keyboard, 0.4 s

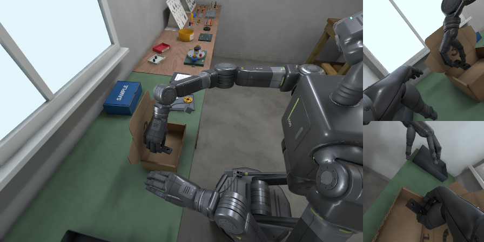R -88 582 378, 0 100 0, -36 0 -93, 20, tips 15 28 124, 21 63 126, 4 63 125, -13 61 122, -28 60 109. L -52 540 202, -52 81 26, 74 58 -34, 96, tips 15 12 123, 21 -106 124, 4 -106 125, -13 -107 122, -28 -103 103. Base. Camera 1489, 0 74 67, 100 0 0

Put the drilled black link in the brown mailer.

R> d2 f35 w5 x15
